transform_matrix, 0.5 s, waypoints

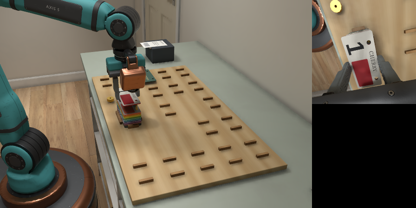R 478 -41 104, 0 1 -100, 91 41 0, 54. Camera 665 -916 565, -9 87 -49, 99 11 0
matrix: -0.405 0.914 0.002 0.478 0.914 0.405 0.005 -0.041 0.004 0.004 -1.000 0.104; gripper: 0.054

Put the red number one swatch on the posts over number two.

matrix: -0.397 0.918 0.001 0.478 0.918 0.397 0.005 -0.042 0.004 0.003 -1.000 0.091; gripper: 0.044
